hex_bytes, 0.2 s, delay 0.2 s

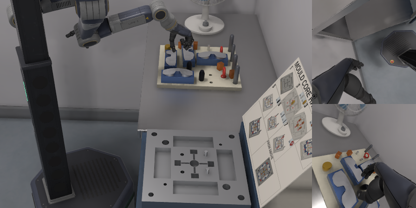R 116 970 1636, 1 100 -1, 90 0 43, 42, tips 15 19 124, 23 76 125, 7 75 125, -10 40 66, -22 39 59. L -355 1024 1784, -67 73 -13, -65 -66 -37, 96, tips 15 12 123, 21 -106 124, 4 -106 125, -13 -107 122, -28 -104 102. Base. Camera 1087, 1 62 79, 100 -1 0

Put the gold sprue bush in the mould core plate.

A2986D86380780D6BA9168008008008008008008008008008008008008008008007FC7FF802800800800000800800800800800800800800800800800800800800800800800800
